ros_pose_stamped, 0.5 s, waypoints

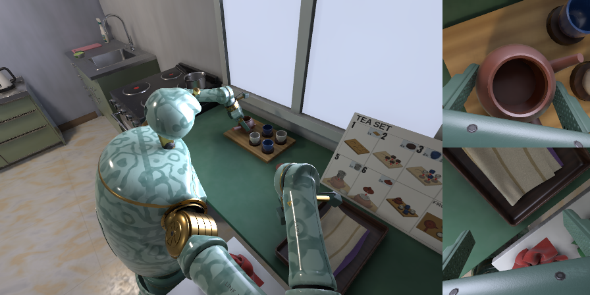R 395 -308 940, 9 -1 -100, -21 -98 -1, 110. L 588 349 841, 44 -17 -88, -33 -95 2, 88. Base. Camera 145 -549 1519, 23 74 -64, 91 -39 -12
right_pose: {position: {x: 0.3948, y: -0.3082, z: 0.9404}, orientation: {x: 0.993, y: -0.107, z: 0.047, w: 0.002}}
right_gripper: {position: 0.1099}
left_pose: {position: {x: 0.5876, y: 0.3491, z: 0.8413}, orientation: {x: 0.957, y: -0.158, z: 0.238, w: 0.049}}
left_gripper: {position: 0.0883}
base: {forward: 0.0000, left: 0.0000, turn_left: 0.000}

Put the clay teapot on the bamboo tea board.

right_pose: {position: {x: 0.3947, y: -0.3084, z: 0.9403}, orientation: {x: 0.994, y: -0.101, z: 0.052, w: 0.003}}
right_gripper: {position: 0.1091}
left_pose: {position: {x: 0.5872, y: 0.3493, z: 0.8351}, orientation: {x: 0.957, y: -0.158, z: 0.239, w: 0.049}}
left_gripper: {position: 0.0783}
base: {forward: 0.0000, left: 0.0000, turn_left: -0.001}
